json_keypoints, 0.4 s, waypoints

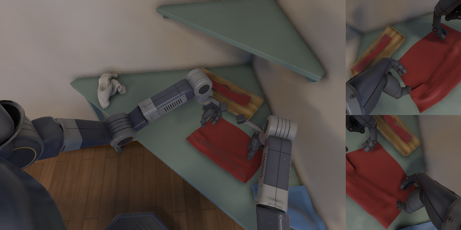R 594 -165 52, -34 0 -94, 92 21 -33, 38, tips 15 21 124, 23 73 125, 6 74 125, -10 40 66, -21 39 60. L 598 31 54, -34 0 -94, -92 20 33, 38, tips 15 -20 124, 24 -73 125, 6 -73 125, -10 -40 66, -21 -39 60. Base. Camera 163 -210 776, 41 42 -81, 67 -74 -5
{"right": {"points": [634.4, -164.6, 165.0, 567.3, -170.8, 61.6, 620.2, -158.5, 42.6], "thumb": [14.7, 20.7, 124.2], "index": [23.3, 72.9, 125.3], "middle": [6.4, 73.5, 125.3], "ring": [-10.1, 40.1, 66.1], "little": [-20.9, 39.0, 59.7]}, "left": {"points": [638.2, 31.1, 166.8, 571.1, 36.5, 63.3, 624.5, 24.9, 44.3], "thumb": [15.1, -20.4, 124.1], "index": [23.8, -73.2, 125.2], "middle": [6.4, -73.3, 125.2], "ring": [-9.9, -40.0, 66.0], "little": [-21.5, -39.0, 59.7]}, "base": [0.0, 0.0, 0.000]}

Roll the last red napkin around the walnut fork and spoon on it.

{"right": {"points": [642.3, -171.0, 161.0, 585.8, -177.1, 51.4, 640.6, -164.8, 37.7], "thumb": [14.6, 20.1, 124.4], "index": [23.3, 73.0, 125.3], "middle": [6.3, 72.9, 125.3], "ring": [-10.2, 40.4, 65.6], "little": [-20.6, 38.9, 59.7]}, "left": {"points": [651.3, 25.0, 162.2, 594.9, 30.3, 52.5, 649.7, 18.8, 38.9], "thumb": [15.2, -20.2, 124.1], "index": [24.1, -73.1, 125.6], "middle": [6.4, -73.3, 125.1], "ring": [-9.9, -40.1, 66.0], "little": [-21.3, -39.1, 59.8]}, "base": [-0.1, -0.1, 0.000]}
